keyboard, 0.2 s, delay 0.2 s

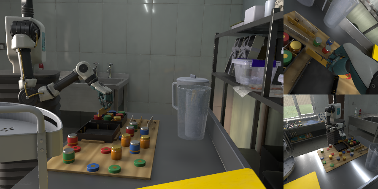R -182 295 1236, 1 100 2, 99 -1 -11, 0, tips 16 41 124, 21 54 124, 4 53 124, -10 40 66, -22 39 59. Base. Camera 1253, 1 18 98, 100 -3 0

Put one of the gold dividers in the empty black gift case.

> a14 f24 s8
